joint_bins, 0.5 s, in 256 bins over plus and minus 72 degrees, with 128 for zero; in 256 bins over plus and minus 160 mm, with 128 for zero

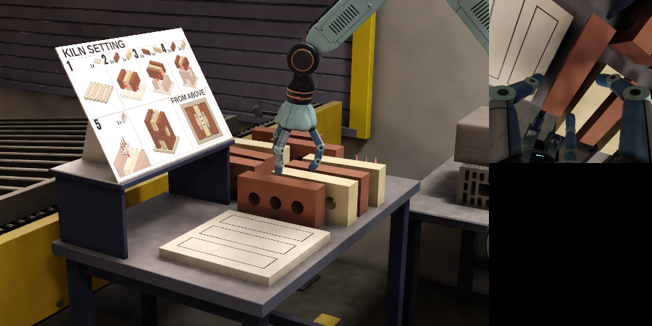R joints -19 23 102 -8 37 109, 475 161 146, 13 1 -99, 9 -100 0, 89, tips 0 -53 147, 45 26 146, -45 26 146. Torso joints 198. Base. Camera -407 1524 633, 57 -77 -29, -80 -60 0

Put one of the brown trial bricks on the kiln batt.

129 133 125 128 127 128 159 128 128 128 128 128 128 128 128 128 128 128 128 128
